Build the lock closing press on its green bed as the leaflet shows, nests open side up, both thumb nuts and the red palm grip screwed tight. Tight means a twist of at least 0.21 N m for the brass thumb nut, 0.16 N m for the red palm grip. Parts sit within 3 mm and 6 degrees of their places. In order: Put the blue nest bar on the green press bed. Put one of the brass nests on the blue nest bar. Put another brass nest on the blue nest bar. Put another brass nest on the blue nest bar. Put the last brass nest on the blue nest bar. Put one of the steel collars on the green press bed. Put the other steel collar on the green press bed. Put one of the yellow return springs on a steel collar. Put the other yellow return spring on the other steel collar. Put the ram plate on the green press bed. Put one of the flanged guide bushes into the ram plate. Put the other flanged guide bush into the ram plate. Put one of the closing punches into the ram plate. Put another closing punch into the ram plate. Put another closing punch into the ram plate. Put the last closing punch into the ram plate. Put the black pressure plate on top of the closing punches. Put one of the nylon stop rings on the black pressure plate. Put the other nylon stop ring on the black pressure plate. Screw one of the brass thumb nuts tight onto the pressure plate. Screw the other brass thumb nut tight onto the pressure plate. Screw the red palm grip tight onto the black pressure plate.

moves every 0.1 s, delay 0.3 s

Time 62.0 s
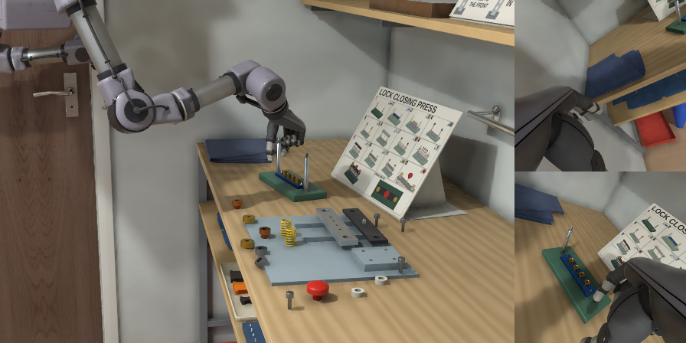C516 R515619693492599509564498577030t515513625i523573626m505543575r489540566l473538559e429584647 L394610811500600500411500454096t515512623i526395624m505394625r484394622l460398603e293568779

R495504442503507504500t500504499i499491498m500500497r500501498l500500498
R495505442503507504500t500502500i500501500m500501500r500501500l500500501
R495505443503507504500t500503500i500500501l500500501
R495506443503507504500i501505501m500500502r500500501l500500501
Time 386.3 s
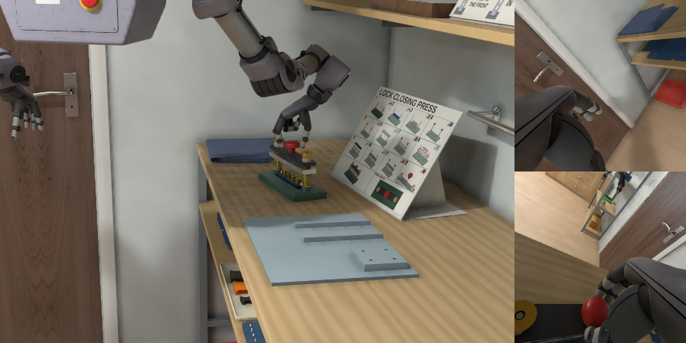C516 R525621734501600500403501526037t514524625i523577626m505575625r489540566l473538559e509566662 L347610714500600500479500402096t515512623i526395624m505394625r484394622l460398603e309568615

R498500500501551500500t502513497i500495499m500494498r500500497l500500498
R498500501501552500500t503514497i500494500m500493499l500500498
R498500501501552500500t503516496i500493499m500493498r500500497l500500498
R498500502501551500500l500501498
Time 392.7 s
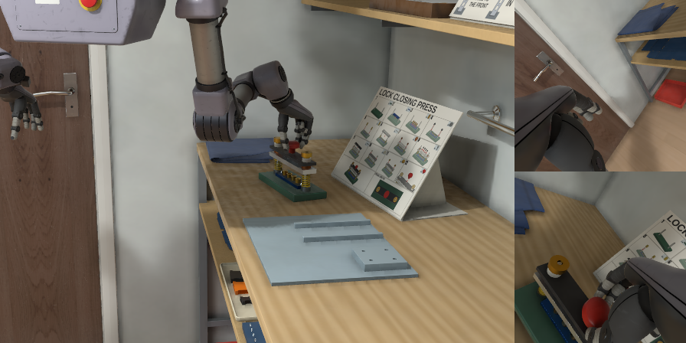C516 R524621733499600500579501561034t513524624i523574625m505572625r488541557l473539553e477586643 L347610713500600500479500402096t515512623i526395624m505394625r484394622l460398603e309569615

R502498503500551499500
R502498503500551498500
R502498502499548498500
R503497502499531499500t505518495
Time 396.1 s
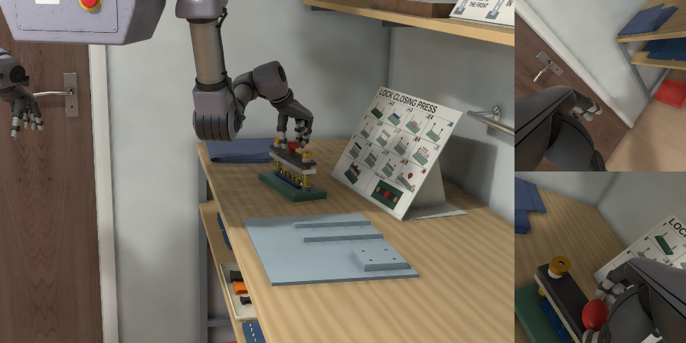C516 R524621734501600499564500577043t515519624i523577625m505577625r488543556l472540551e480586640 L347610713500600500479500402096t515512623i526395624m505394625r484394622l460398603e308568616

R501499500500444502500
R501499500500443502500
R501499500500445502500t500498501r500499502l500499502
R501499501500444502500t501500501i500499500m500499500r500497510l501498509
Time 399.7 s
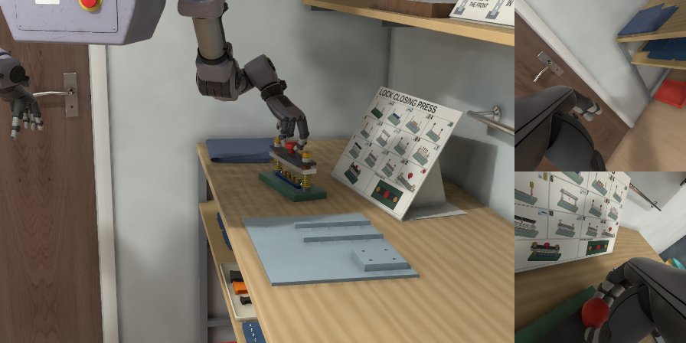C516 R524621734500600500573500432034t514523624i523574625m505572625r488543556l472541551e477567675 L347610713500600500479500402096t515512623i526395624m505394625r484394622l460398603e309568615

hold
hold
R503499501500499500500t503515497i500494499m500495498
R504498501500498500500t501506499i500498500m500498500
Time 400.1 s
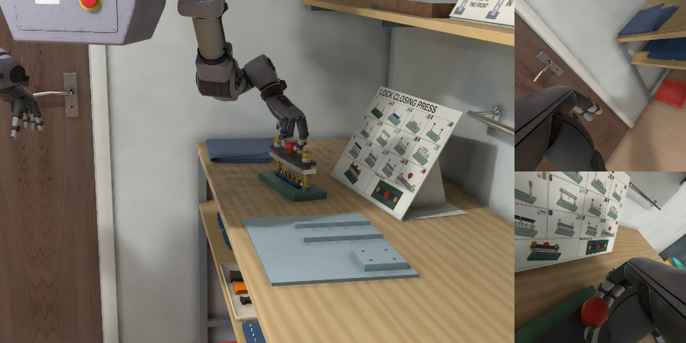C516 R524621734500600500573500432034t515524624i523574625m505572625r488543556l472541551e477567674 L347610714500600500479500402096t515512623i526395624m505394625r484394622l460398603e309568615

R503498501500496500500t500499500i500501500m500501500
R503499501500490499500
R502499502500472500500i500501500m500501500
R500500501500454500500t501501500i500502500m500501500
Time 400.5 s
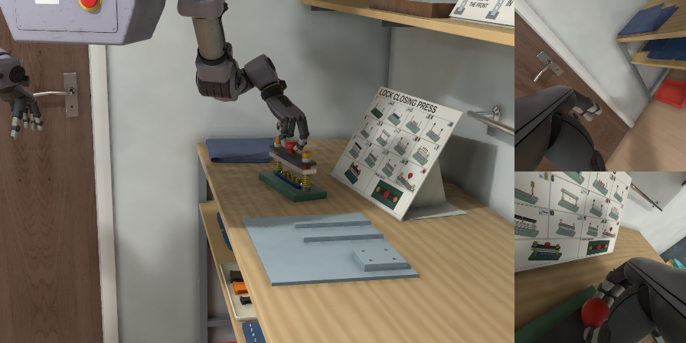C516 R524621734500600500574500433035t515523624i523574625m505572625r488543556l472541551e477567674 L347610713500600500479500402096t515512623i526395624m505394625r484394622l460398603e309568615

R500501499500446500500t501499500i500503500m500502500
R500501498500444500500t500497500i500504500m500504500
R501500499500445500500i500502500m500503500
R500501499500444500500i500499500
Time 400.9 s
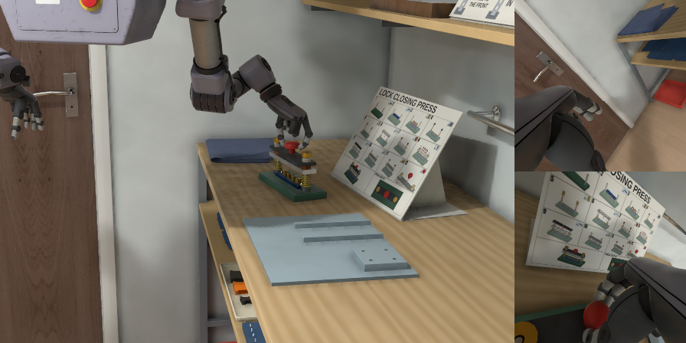C516 R525621734500600500594500465039t515521624i523575625m505574625r488543556l472541551e474575666 L347610714500600500479500402096t515512623i526395624m505394625r484394622l460398603e309568615

R500501499501443500500
R501500500501443500500t500499500i500499500r500499503l500499502
R501499500501444501500r500499505l501498505
R500500500501443501500r500499505l501497506
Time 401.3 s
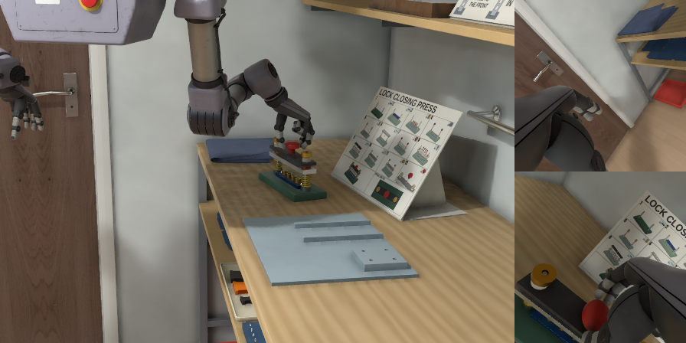C516 R525621734500600499590501544044t516518624i523578625m505577625r488543556l472541551e474584647 L347610714500600500479500402096t515512623i526395624m505394625r484394622l460398603e308568616

R500500500501443501500r500499506l500498505
R500500500500444501500r500499505l500499504
R501499500500444502500r500499504
R502499500500444502500
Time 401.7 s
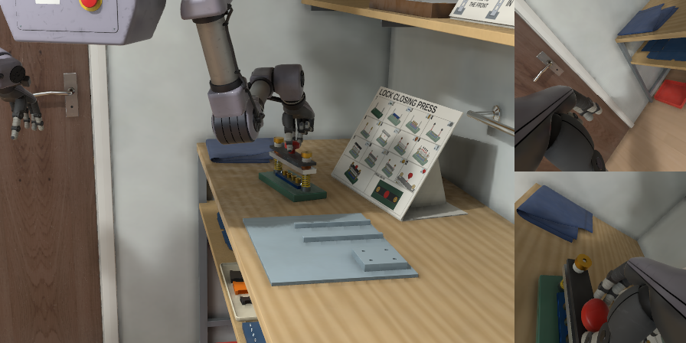C516 R525621733501600500518500598045t515517624i523577625m505577625r488542561l473538556e489586636 L347610713500600500479500402096t515512623i526395624m505394625r484394622l460398603e308568616

R502499500500443502500r500499501
R501499501500444502500t500502500i500498500m500498500
R501499501500445501500t500505500i500495500m500495500
R501498501499448501500i500499500m500495500
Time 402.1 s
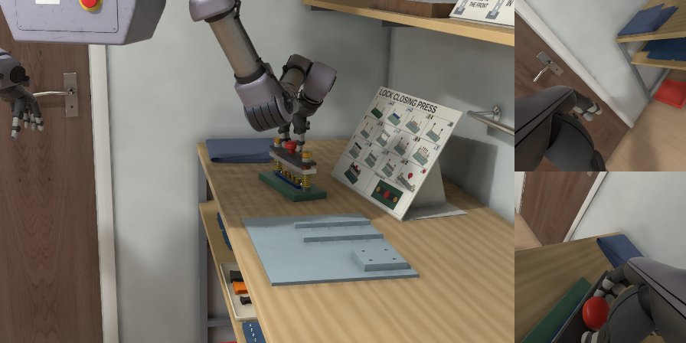C516 R525622733502600500440501580045t515517624i523577625m505577625r489540565l473537559e506579640 L347610713500600500479500402096t515512623i526395624m505394625r484394622l460398603e308568615

R500498500499465501500t500504500m500499500
R500498499499485501500t500504500
R500500498499498500500
R500500499499507500500t499504500
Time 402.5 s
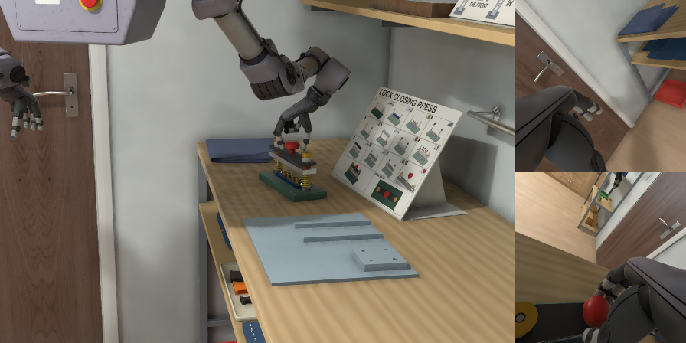C516 R525621734501600501401500517039t515521624i523577626m505574626r489540566l473537559e509566663 L347610714500600500479500402096t515512623i526395624m505394625r484394622l460398603e309569615

R500500500499524500500t499500500
R500500500500541500500t500506499i500496500m500495499r500500499l500500499
R499501498500549500500t502512497i499492499m500492498r500500497l500500498
R498501499501552500500t503517495i499490498m500491497l500500497
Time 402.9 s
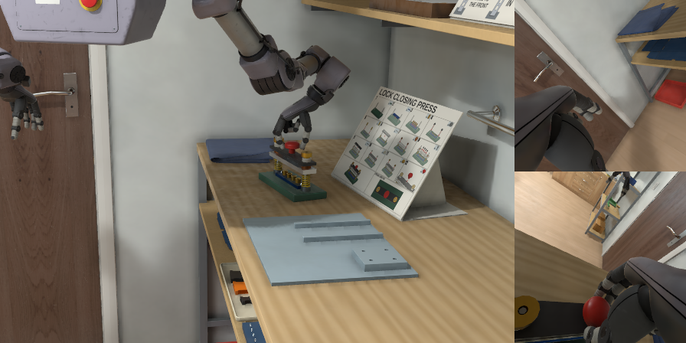C516 R525621734500600500402500519037t515524625i523577626m505576626r489540566l473537559e508563666 L347610714500600500479500402096t515512623i526395624m505394625r484394622l460398603e309568615

R498500500501552500500t503516496r500500497
R498500500501551500500t503517496i499491499m500492498r500500497l500500498
R498500501501552500500i499491499l500500498
R498500501501551500500r500500497l500500498
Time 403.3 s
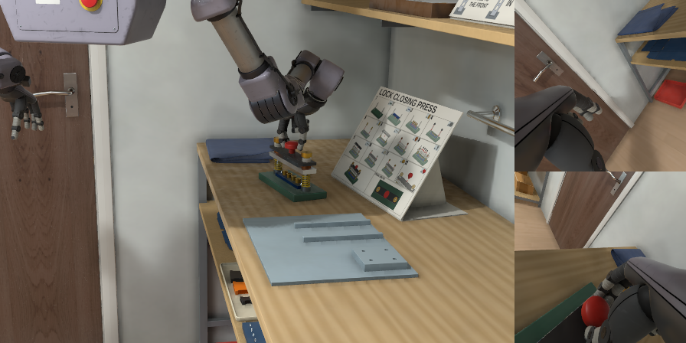C516 R525621733501600499437501578034t514525624i523575625m505573625r489540563l473537557e509575646 L347610713500600500479500402096t515512623i526395624m505394625r484394622l460398603e308568615

R498500502501551499500
R498500502501552499500r500501497l500501498
R498500503501552499500
R499499503501552499500
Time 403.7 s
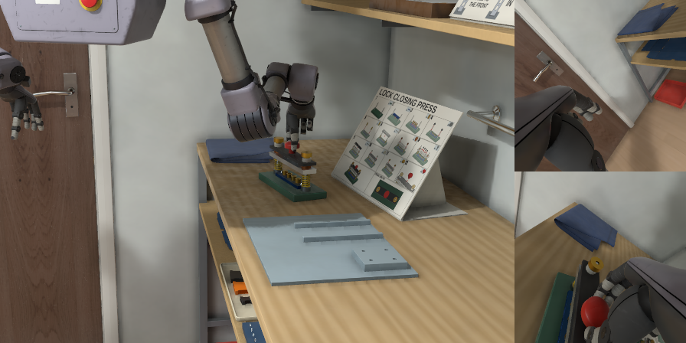C516 R525621733499600499507501600034t515524624i523575625m505572625r489540560l473537555e497584635 L347610713500600500479500402096t515512623i526395624m505394625r484394622l460398603e309568615

R499499503500552499500m500494498r500501499l500501498
R500499504500552498500
R500499504500552498500
R501499504500552498500t505519495i499494499m500495499r500501499l500501499
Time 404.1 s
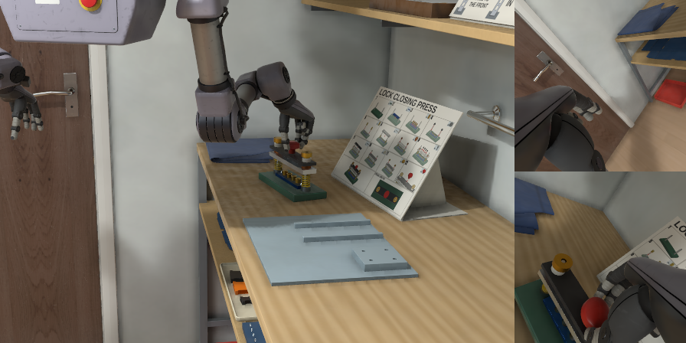C516 R525621733499600500574501568034t514523624i523574625m505572625r488541557l473538553e480587640 L347610713500600500479500402096t515512623i526395624m505394625r484394622l460398603e309569615

R501499503500551499500
R501498503500552499500
R502498503500551499500
R503498503499548499500
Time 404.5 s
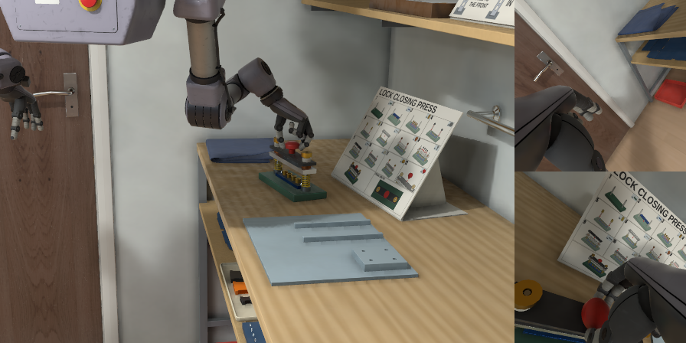C516 R524621733499600500600501499034t513523624i523573625m505572625r488542556l472540551e472582654 L347610713500600500479500402096t515512623i526395624m505394625r484394622l460398603e309569615

R503498502499531499500
hold
Rt506519495m500493498r500501500
hold
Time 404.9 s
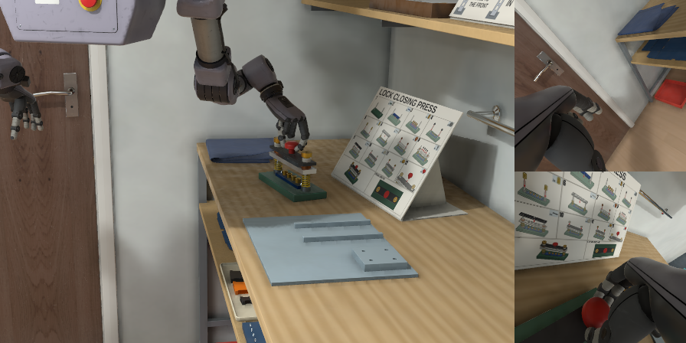C516 R524621734499600500576501435034t514524624i523574625m505572626r488542556l472540551e476570672 L347610713500600500479500402096t515512623i526395624m505394625r484394622l460398603e309569615

R501499501
hold
hold
hold
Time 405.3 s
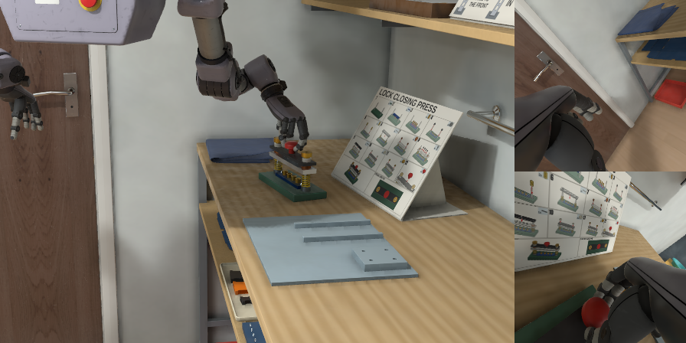C516 R524621734500600500573500432034t514524624i523574625m505572626r488543556l472540551e477567675 L347610713500600500479500402096t515512623i526395624m505394625r484394622l460398603e309568615

R503499501t504516496m500494498
R504498501500498500500t502507499i500497500m500498500
R504498501500495500500t500499500i500501500m500501500
R504498501500490499500
R503499502501473499500m500501500
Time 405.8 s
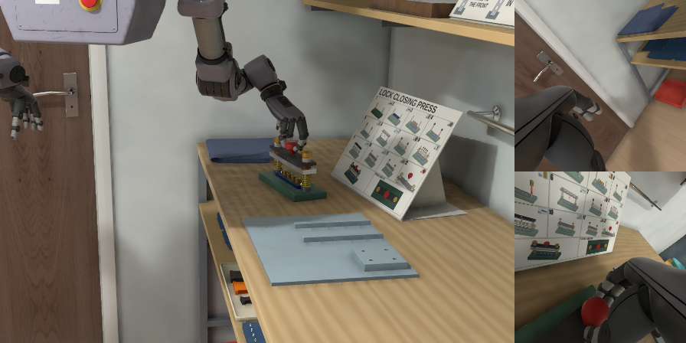C516 R524621734500600500573500432034t515524624i523575626m505572626r488543556l472540551e477567675 L347610713500600500479500402096t515512623i526395624m505394625r484394622l460398603e309568615

R501500501500455500500t501501500i500502500m500501500
R499502498500445500500t501500500i500503500m500503500
R500501498500443500500t500497500i500504500m500504500
R501501499500443500500i500502500
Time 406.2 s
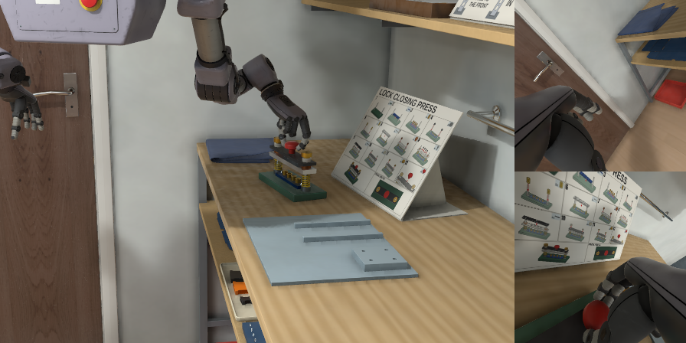C516 R525621734500600501585500448039t515521625i523575626m505574626r488543556l472540551e475571670 L348610714500600500479500402096t515512623i526395624m505394625r484394622l460398603e309568615

R501500499501445500500t499498499
R500500499501445500500i500499500
R500500499501445500500
R500500500501444501500t500499500i500499500r500499503l500499502
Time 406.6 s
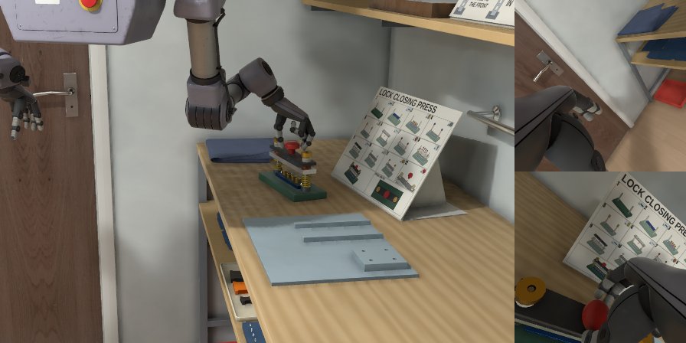C516 R525621734500600499596500527045t516518625i523579626m505577626r488543556l472540551e473583651 L347610713500600500479500402096t515512623i526395624m505394625r484394622l460398603e308568616

R501499500501443501500i500499500r500498506l501498505
R501499500500443501500m500499500r500497507l501498506
R501500500500444501500r500498506l500499505
R500499501501444502500r500499504l500500504
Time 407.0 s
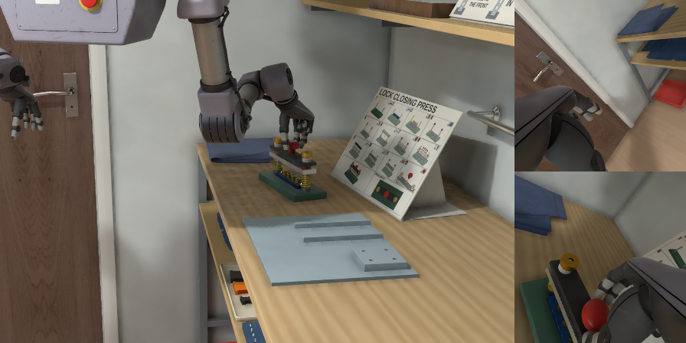C516 R525622733501600499548500588045t515518624i523578626m505578626r488543556l472540551e484587638 L347610713500600500479500402096t515512623i526395624m505394625r484394622l460398603e308568616

R501499500500444502500r500500503
R502499500500444502500
R501499501500444502500t500501501i500498500m500497500l500500501
R501498501500444501500t500504501i499495500m500494500
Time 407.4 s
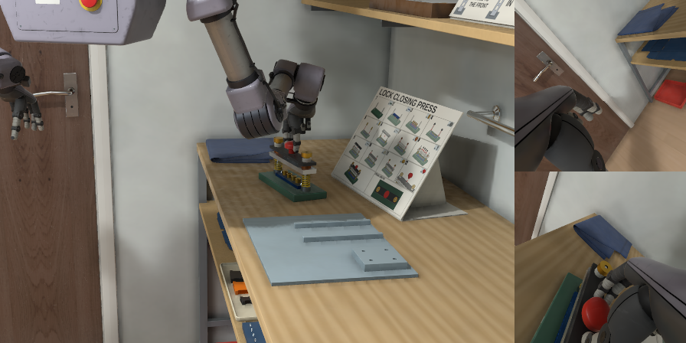C516 R525622733501600500468501595045t515517624i523578626m505577626r489540564l473538558e503581637 L347610713500600500479500402096t515512623i526395624m505394625r484394622l460398603e308568615

R500498501500448501500i500499500
R500498500499465501500t500505500m500499500
R500498499499484501500t500505500m500501499
Rt500505500
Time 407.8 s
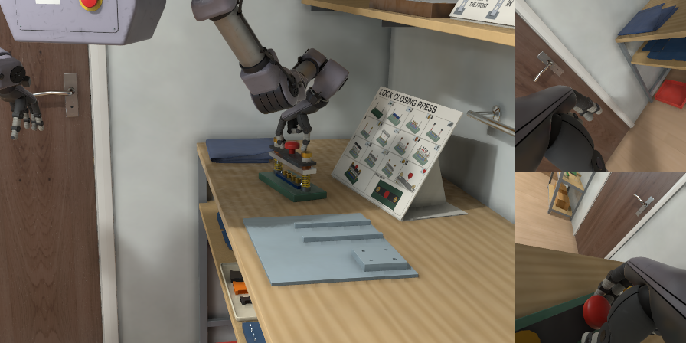C516 R526622733501600501409501541043t515518625i523577626m505575626r489540566l473538559e509570656 L347610714500600500479500402096t515512623i526395624m505394625r484394622l460398603e309569615

Rt500505500
Rt500501500i500499500
Rt501508498i500495499m500494499r500500499l500500499
Rt501515496i499491499m500491498r500500497l500500497
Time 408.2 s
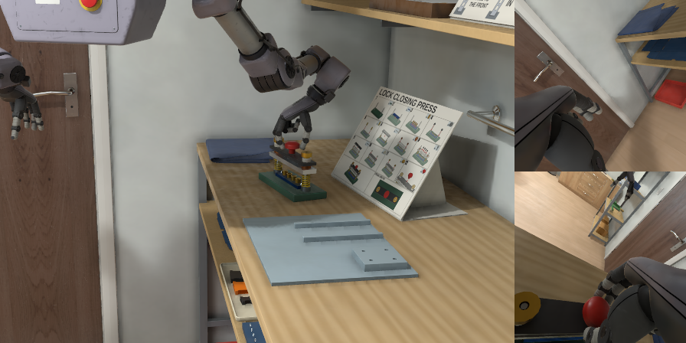C516 R525621733500600501400500510038t515523625i523577626m505576626r489540566l473538560e508562668 L347610714500600500479500402096t515512623i526395624m505394625r484394622l460398603e309569615

Rt502520494i499489498m500489497
Rr500500497
R500500500500505500500t502520494i499489498m500489497r500500497l500500498
R500500500500513500500l500500498
R500500500500526500500t502517495i499491498m500490497r500500497l500500498
R500500500500537500500r500501497l500500498
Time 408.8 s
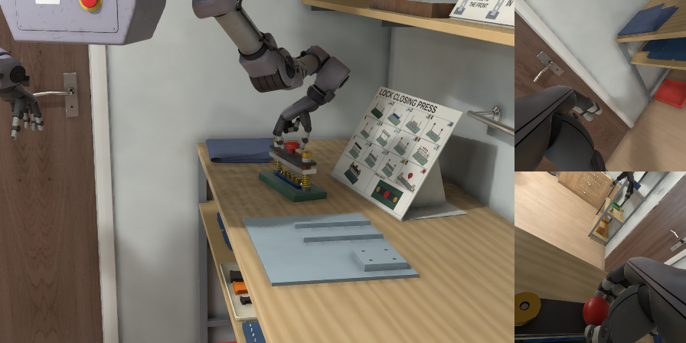C516 R525621733500600501400500510034t515526624i523575625m505575625r489540563l473538557e508562668 L347610714500600500479500402096t515512623i526395624m505394625r484394622l460398603e309568615

R499500500500542500500t502518495l500501498
R499500500500543500500t502520494i499490498m500490497r500501497l500501498
R499500501501544500500t502521494r500501498l500501498
R499500501501544500500r500501498l500501498
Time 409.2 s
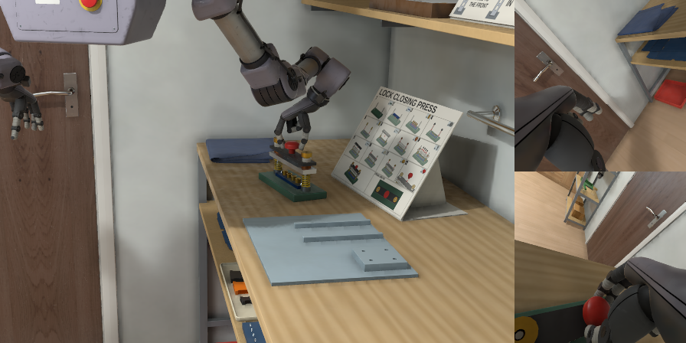C516 R525621733500600500410500544034t515525624i523575625m505574625r489541559l473538554e510570656 L347610713500600500479500402096t515512623i526395624m505394625r484394622l460398603e308568616

R499500502501543500500i499491499r500501499
R499500502500543499500
R499500502500543499500
R500500503501542499500
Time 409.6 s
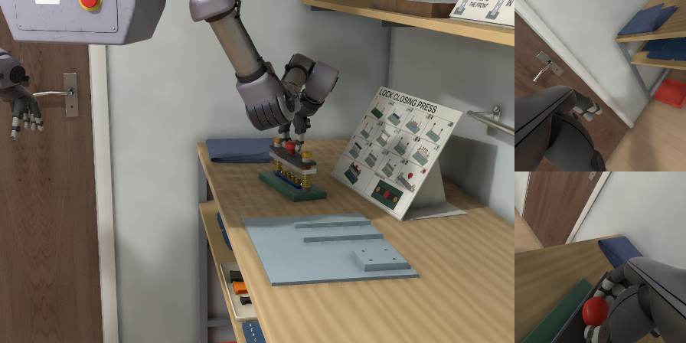C516 R525621733500600500454500589034t515525624i523575625m505574625r488542556l473539552e506579639 L347610713500600500479500402096t515512623i526395624m505394625r484394622l460398603e308568615

R500500503501534499500
R500500503500525499500
R501500503499521499500
R501499503499520499500
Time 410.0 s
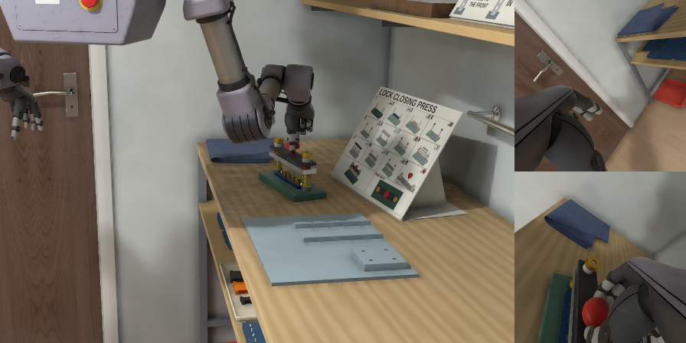C516 R525621733499600500515500599034t515524624i523574625m505573625r488543556l472540551e493585635 L347610713500600500479500402096t515512623i526395624m505394625r484394622l460398603e309569615

R501499502500521499500
R501500502500521499500
R501500503500520499500
R501499503499520499500
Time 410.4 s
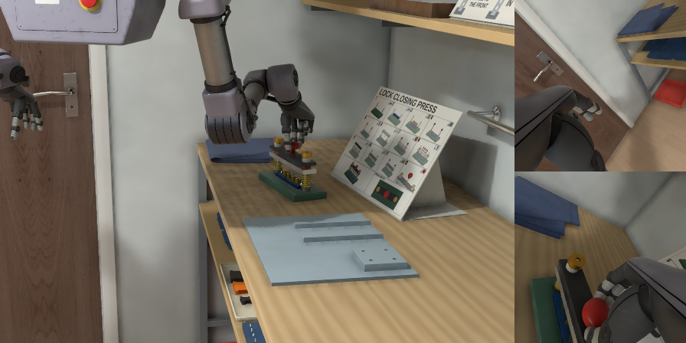C516 R524621733500600500547500588034t514524624i523574625m505573625r488543556l472540551e484587637 L347610713500600500479500402096t515512623i526395624m505394625r484394622l460398603e309569615

R502499502499520500500
R502500502500520499500
R502499502500520499500
R502499502499520499500
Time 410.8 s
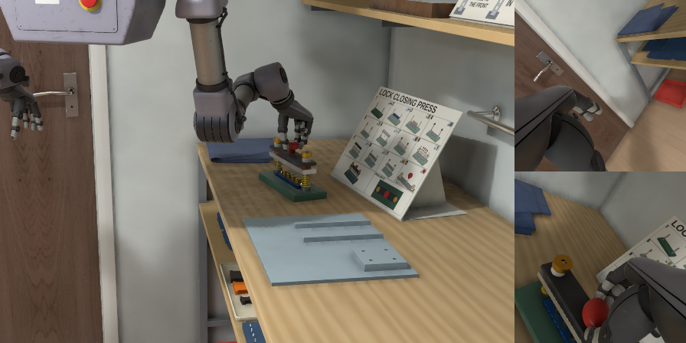C516 R524621733500600501572500570034t514524624i523574625m505573625r488543556l472540551e478587641 L347610713500600500479500402096t515512623i526395624m505394625r484394622l460398603e309569615

R502499502499520499500
R502499502499520499500
R502499502499520500500
R502499502499521500500
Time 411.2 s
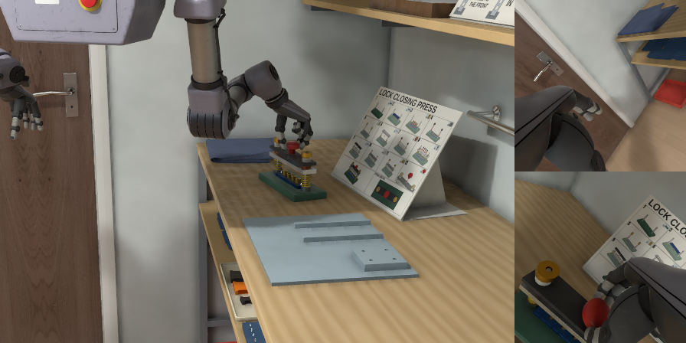C516 R524621733500600501589500546034t514524624i523573625m505572625r488543556l472540551e474585646 L347610713500600500479500402096t515512623i526395624m505394625r484394622l460398603e309569615

R502499502499521499500
R502499501499520499500t505523494m500492498l500501500
R502499501499520500500
R503499501499521500500
